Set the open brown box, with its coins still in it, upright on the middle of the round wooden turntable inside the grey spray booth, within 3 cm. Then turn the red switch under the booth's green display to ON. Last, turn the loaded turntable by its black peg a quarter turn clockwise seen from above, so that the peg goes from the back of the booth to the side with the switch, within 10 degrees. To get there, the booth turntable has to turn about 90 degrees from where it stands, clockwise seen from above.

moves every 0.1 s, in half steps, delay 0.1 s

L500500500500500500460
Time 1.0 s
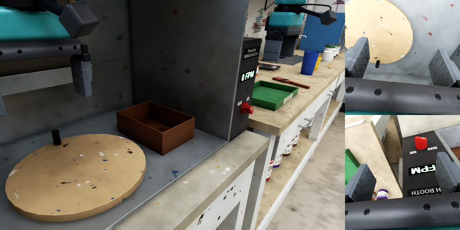C524 R576526412500600501429500430094 L460528323500600500429500430094

L504508517502500501460
L512520542502498501460
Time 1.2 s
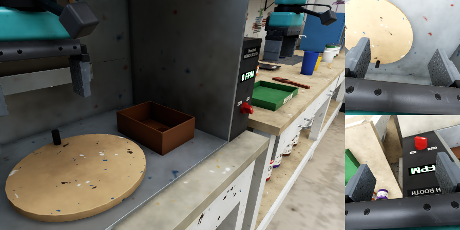C524 R576526412500600501429500430094 L460528324499600501429500430081

L519532567503498503460
L523540580503498505500
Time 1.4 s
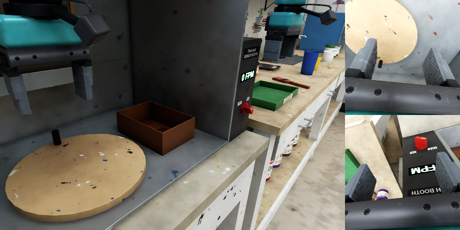C524 R576526412500600501429500430094 L462532331498600502429500429063

L524542586503498505500
L524542589505498504500
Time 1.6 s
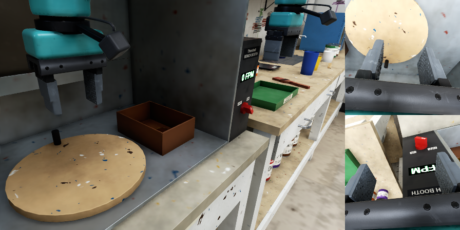C524 R576526412500600501429500430094 L465536341496600503430499429045

L524544589505498504500
L527544589505498504500
